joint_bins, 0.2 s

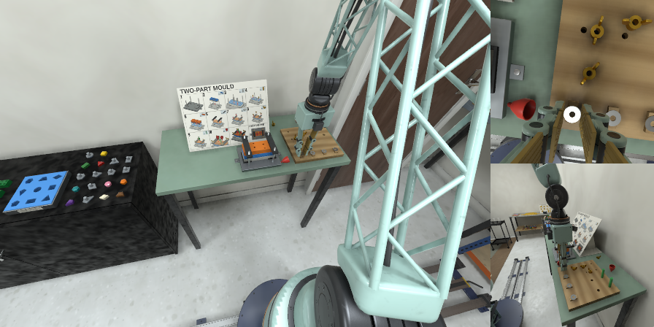R joints 18 37 122 0 21 -18, 635 -196 55, 0 0 -100, 0 -100 0, 23. Torso joints 161. Camera 56 195 726, 63 -13 -76, -20 -98 0

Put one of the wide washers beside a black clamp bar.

125 120 126 128 138 131 26 128
